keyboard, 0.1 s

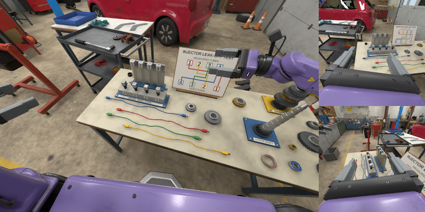R 215 224 389, -88 15 46, 43 -19 88, 94. L -421 239 222, 40 23 89, 89 12 -43, 94. Base. Camera 584, 0 79 61, 100 0 0

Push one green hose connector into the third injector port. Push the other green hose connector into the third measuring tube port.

B 16 0 0.4
